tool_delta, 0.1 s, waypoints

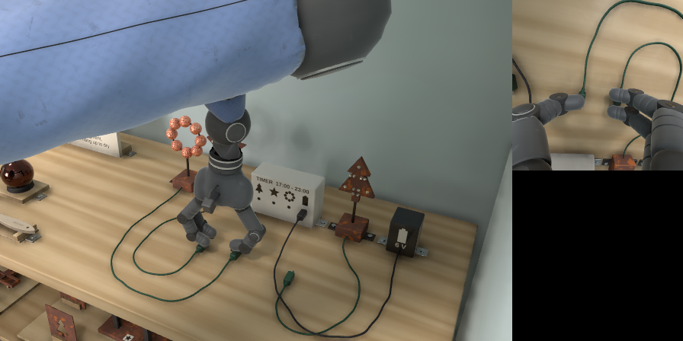R -62 616 796, -7 100 4, -93 -8 36, 35, tips 0 -31 158, 15 26 160, -15 26 160. Base. Camera 646, 1 49 87, 100 -1 0

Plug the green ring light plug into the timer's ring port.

R501478505508500506494t500504500i500498499m500498499 B500500500
